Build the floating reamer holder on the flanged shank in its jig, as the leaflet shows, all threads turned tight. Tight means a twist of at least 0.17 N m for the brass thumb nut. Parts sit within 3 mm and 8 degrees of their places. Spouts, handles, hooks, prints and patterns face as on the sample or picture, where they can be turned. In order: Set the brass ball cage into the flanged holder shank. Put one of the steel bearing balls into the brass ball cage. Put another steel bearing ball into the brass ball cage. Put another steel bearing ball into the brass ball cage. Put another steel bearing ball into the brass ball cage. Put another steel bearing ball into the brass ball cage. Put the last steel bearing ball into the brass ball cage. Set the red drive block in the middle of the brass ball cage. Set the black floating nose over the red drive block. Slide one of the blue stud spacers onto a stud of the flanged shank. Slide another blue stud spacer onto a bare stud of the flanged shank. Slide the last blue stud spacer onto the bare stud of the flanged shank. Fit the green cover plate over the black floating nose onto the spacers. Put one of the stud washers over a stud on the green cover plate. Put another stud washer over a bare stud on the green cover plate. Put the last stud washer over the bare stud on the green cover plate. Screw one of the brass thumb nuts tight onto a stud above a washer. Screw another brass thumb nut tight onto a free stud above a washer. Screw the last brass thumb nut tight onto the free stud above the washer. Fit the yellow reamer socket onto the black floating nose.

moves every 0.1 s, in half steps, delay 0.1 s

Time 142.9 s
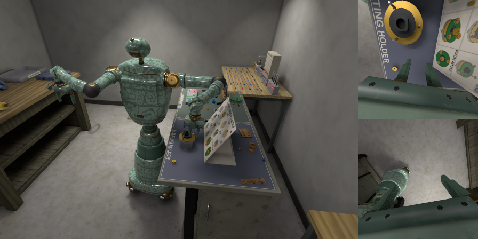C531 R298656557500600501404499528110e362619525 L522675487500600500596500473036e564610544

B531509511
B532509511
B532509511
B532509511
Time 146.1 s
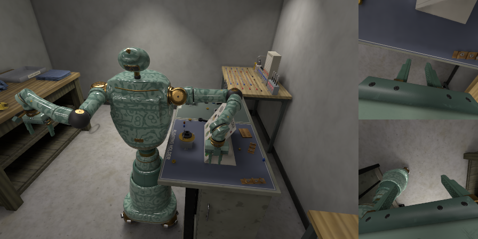C531 R312656464500600501401499511110e380619446 L545675432500600500599500490036e576610497

L528494497502512501500
L548492495503522499500
L565492495503530499500
L574494500503534499500
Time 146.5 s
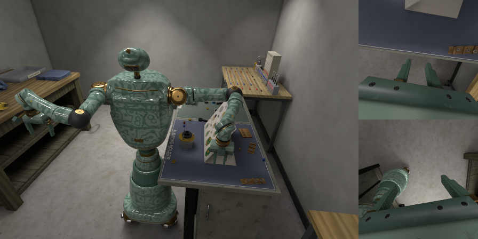C531 R312656464500600501401499511110e380619446 L555674431500600502597501474036e576608499

L575498506504534498500
L572502511502536497500
L571508515502536497500
L571512520504536498500
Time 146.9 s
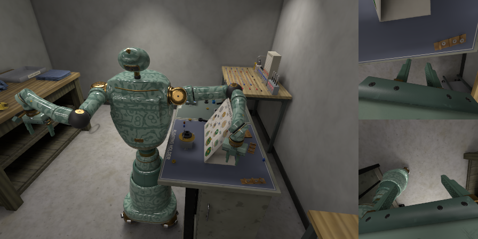C531 R312656464500600501401500511110e380619446 L571674433502600504586500450036e575604502

L570514524504536498500
L566516526502536497500
L564516530502536497494
L564518534503536495500
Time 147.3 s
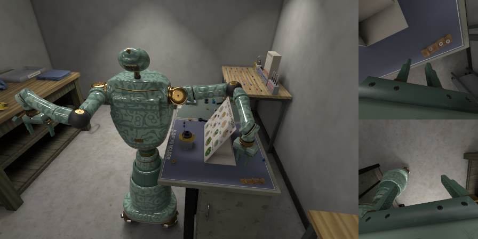C531 R312656464500600501401499511110e380619445 L586678439504600505570501428030e575602505

L563520539503536495500
L560518544503536495500
L557516549504536493494
L556512553503534492500
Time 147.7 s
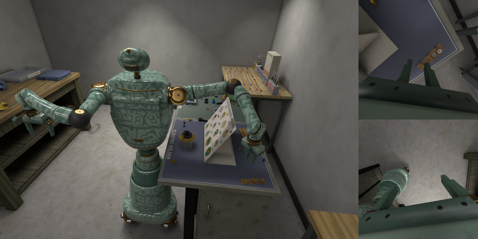C531 R312656464500600501401499511110e380619445 L599682448510599506548500412024e575599508

L554510556503534492500
L557510556503536492500
L559514552503536495500
L560516551502536497500
